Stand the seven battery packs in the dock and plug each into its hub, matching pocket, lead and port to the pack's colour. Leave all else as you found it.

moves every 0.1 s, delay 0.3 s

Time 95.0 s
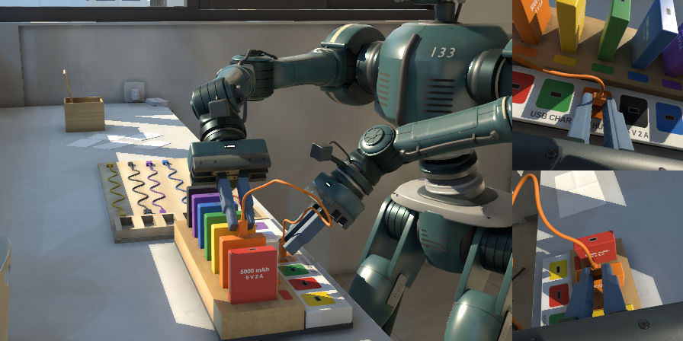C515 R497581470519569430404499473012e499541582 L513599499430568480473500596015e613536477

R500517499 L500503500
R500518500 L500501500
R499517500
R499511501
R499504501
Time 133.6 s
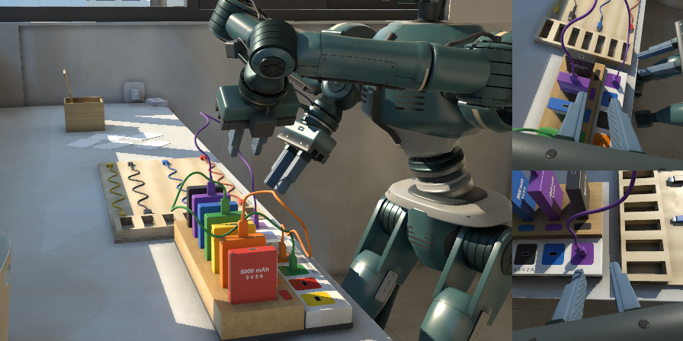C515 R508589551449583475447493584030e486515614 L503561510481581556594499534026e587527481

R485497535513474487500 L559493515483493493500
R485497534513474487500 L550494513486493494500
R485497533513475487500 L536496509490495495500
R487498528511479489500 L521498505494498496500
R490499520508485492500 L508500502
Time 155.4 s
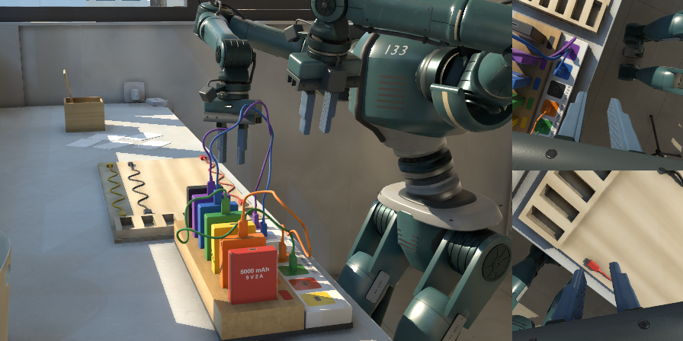C515 R486587594497600492407500536030e474519671 L523558532489596524592500540026e592516482

B501462478
B502462478
B502462478
B501462479
L500500500 B501464480
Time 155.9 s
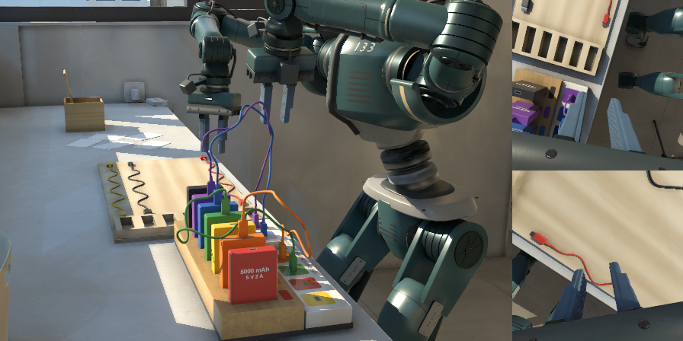C515 R476587619496600492410500544030e470519697 L507558555491596525595500532026e572516500

B501466481
B501469482
B501471484
B501475485
B501478487
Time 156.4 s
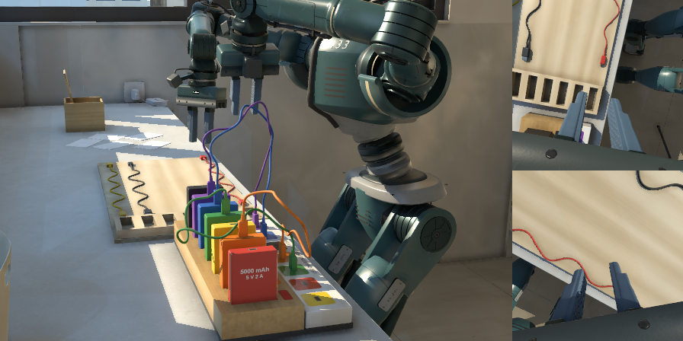C515 R468587642496600492413500550030e467519718 L495558576493596525597500526026e558516514

B501482490
B501486492
B500490494
B500494497
hold
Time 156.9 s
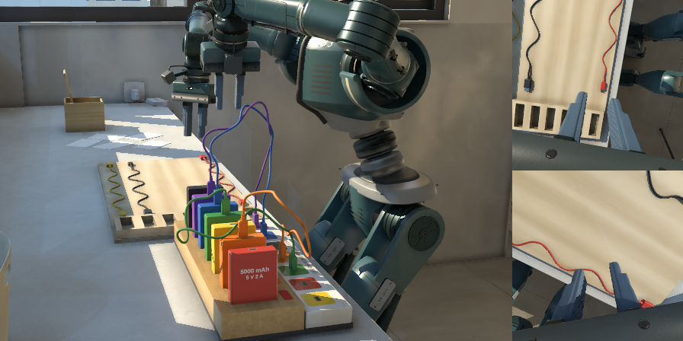C515 R463587659495600492416500554030e466519737 L486558592494597526598500521026e545516529

hold
R494501501503497500493 L494505496497500499493
R486503503507494499500 L487511494492499498500
R474506505512489498500 L475520489486499497500
R465508507517485497500 L465527483481499496500
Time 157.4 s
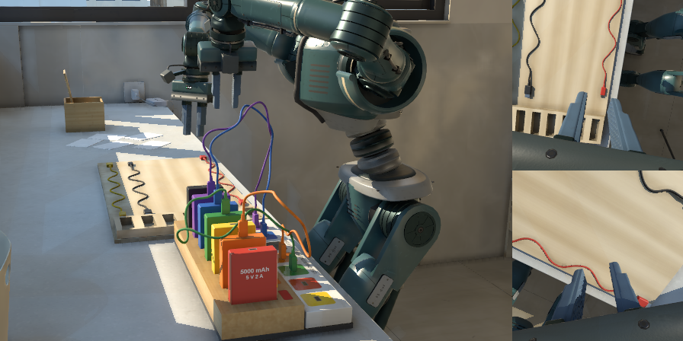C515 R463587661495600493416500554029e466519739 L486558593495597525598500520026e544516530

R459508509520482497500 L459532480477499495500
R456508509521481497500 L457533479475498494500e453495535
R455508509521481497500 L457533479475498494500e453499540
R454508509521480497500 L456532479475499495500
R453508509522480498500 L456532479475499495500
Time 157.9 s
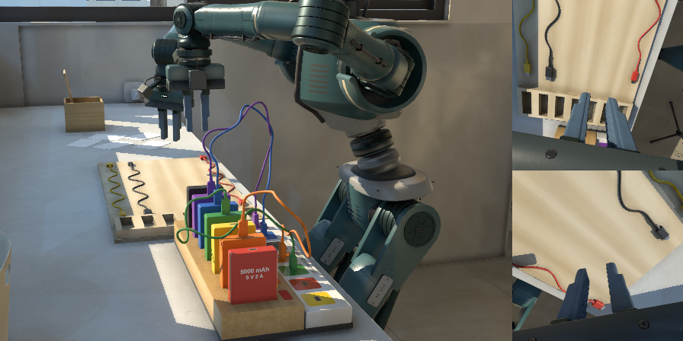C515 R443591665498597524404492526023e461520723 L467572584504599490597498523019e523514543

R453507509522480498500 L456532479474499495500
R455507508520481498500 L459531480476499495500
R457508507519482498500 L461530482478499496500
R465511506516486499500 L469528486482499497500
R475514504511489499500 L478526491487500498500
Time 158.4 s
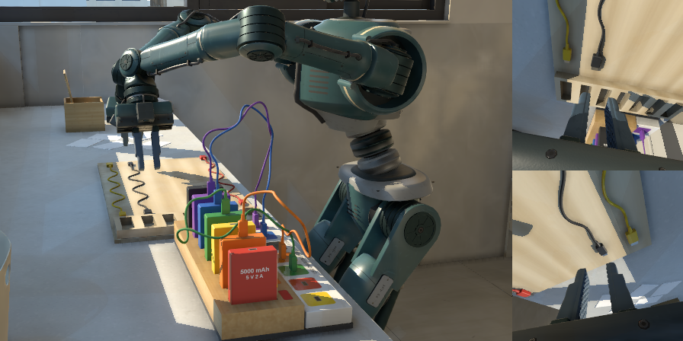C515 R422594669490583554401494492023e459524704 L447587573515586451596498526019e504519562

R486514502506494500500 L488519495493500499500
R494511501 L496513498497500500500
R499506500 L499506499
R500502500 L500503500
R500501500500499500500
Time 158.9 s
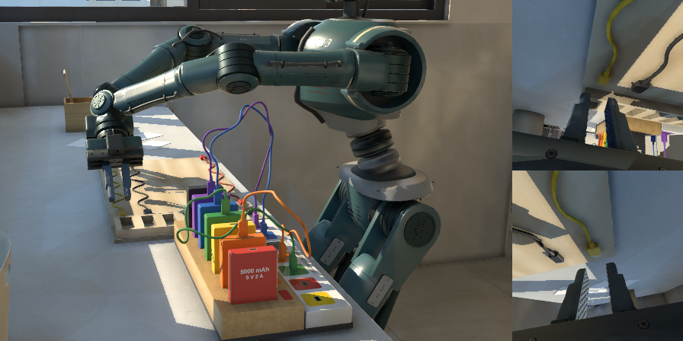C515 R408600671481571568404500473023e461534690 L435600568520571433596500528019e492537584

hold
hold
R500503501 L501502500500501500500
R500506502500501500500 L502506500
R500511503 L503510500500501500500
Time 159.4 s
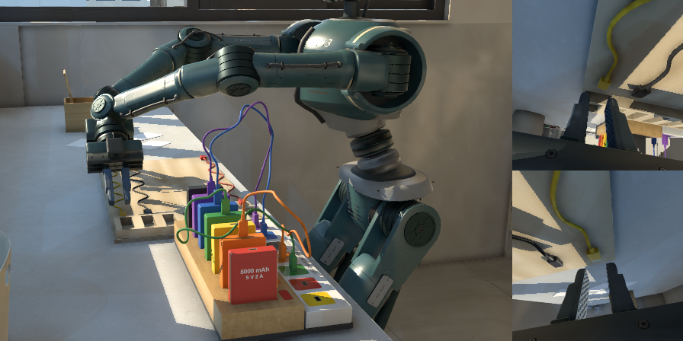C515 R408602671480571568404500472023e461535689 L435601567520571432596500528019e492539585

R500513502 L502512500500501500500
R500511502 L501510501
R500507501 L501507501
R500504500
L500502500
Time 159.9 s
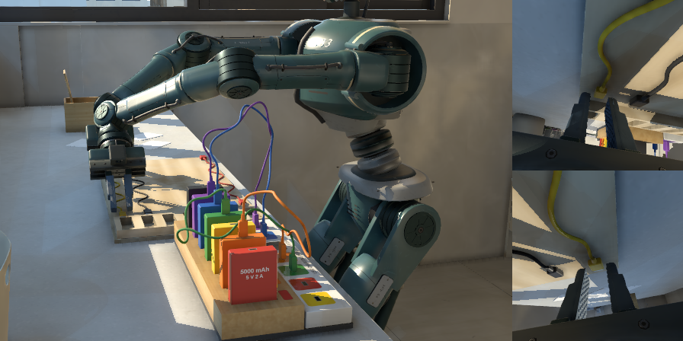C515 R408606672481571568404500472023e460538689 L436605567519571432596500527019e492540584

hold
L500500500
R500500500500500500477 L500500500500500500480
hold
hold
